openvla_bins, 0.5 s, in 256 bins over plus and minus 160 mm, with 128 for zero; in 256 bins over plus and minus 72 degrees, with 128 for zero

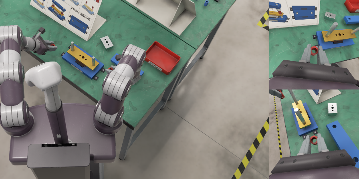R -127 -103 1942, -52 -19 83, 76 -54 36, 25. L -437 -232 1967, 51 -4 86, 58 76 -30, 25. Base. Camera 1802, 11 -43 -89

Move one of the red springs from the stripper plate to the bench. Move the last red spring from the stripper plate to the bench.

126 150 171 128 128 129 0 115 148 169 128 128 128 40 128 128 128
